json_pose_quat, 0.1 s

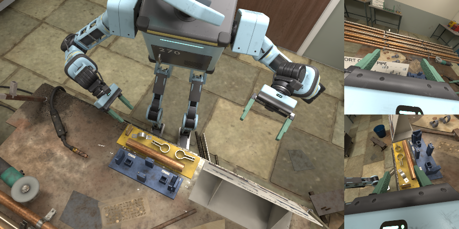R 393 -174 183, 25 78 -58, 96 -29 1, 64. L 494 302 449, 89 -35 -29, -36 -93 3, 110. Base. Camera 949 58 1148, -53 -4 -85, -19 98 8
{"right": {"position": [0.393, -0.174, 0.183], "rotation": [0.268, -0.712, -0.531, -0.372], "gripper": 0.064}, "left": {"position": [0.494, 0.302, 0.449], "rotation": [0.121, 0.791, -0.135, 0.584], "gripper": 0.110}, "base": [0.000, 0.000, 0.000]}

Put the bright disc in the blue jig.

{"right": {"position": [0.387, -0.182, 0.142], "rotation": [0.257, -0.717, -0.548, -0.346]}}
